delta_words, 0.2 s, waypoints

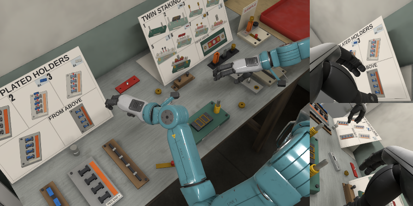R 244 875 748, -45 88 18, -89 -43 -13, 77, tips 15 1 124, 21 92 125, 4 93 125. L -126 836 591, -42 84 35, 84 50 -20, 49, tips 15 -15 124, 21 -79 125, 4 -79 125. Base. Camera 1006, -2 81 59, 100 2 0

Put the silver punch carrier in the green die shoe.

R right 23 down 11 away 28 ccw 8 tipright 8 close 1t500500500i500500500 L right 0 open 1t500500500i500500500m500500500 B500500500
